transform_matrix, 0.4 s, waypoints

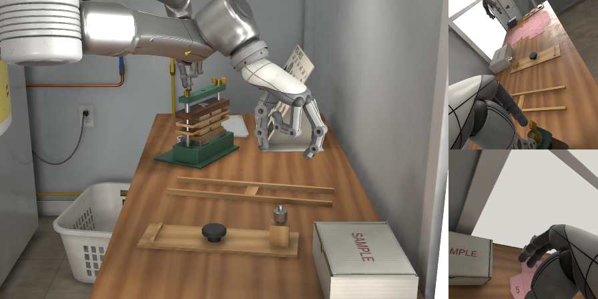R 703 -295 302, 0 0 -100, 86 -51 0, 66, tips 12 10 134, 26 92 136, 7 92 135, -11 44 71. L 503 483 237, 1 -1 -100, -35 94 -1, 11, tips 15 -32 135, 16 -70 136, 7 -48 68, -11 -46 60. Base. Camera 584 -1365 639, 1 95 -31, 100 -1 0
right matrix: 0.508 0.861 0.000 0.703 0.861 -0.508 -0.002 -0.295 -0.001 0.001 -1.000 0.302; gripper: 0.066; thumb: 0.012 0.010 0.134; index: 0.026 0.092 0.136; middle: 0.007 0.092 0.135; ring: -0.011 0.044 0.071
left matrix: -0.936 -0.351 0.011 0.503 -0.351 0.936 -0.007 0.483 -0.008 -0.010 -1.000 0.237; gripper: 0.011; thumb: 0.015 -0.032 0.135; index: 0.016 -0.070 0.136; middle: 0.007 -0.048 0.068; ring: -0.011 -0.046 0.060
base: 0.000 0.000 0.000

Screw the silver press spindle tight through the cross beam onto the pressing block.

right matrix: 0.508 0.861 0.000 0.703 0.861 -0.508 -0.001 -0.296 -0.001 0.001 -1.000 0.302
left matrix: -0.937 -0.349 0.004 0.503 -0.349 0.937 -0.002 0.484 -0.003 -0.003 -1.000 0.280; gripper: 0.018; thumb: 0.015 -0.027 0.134; index: 0.016 -0.074 0.135; middle: 0.007 -0.048 0.078; ring: -0.011 -0.043 0.071
base: 0.000 0.000 0.001
